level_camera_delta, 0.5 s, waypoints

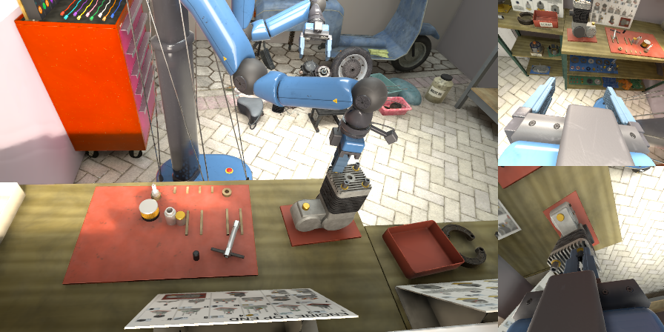R 289 566 558, 0 100 1, 11 0 99, 12. L 300 525 1114, -3 54 -84, -100 0 4, 94. Base. Camera 803, 6 72 69, 100 -8 0

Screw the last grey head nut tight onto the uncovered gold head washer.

R499500500500528500515 L500500500 B500500500
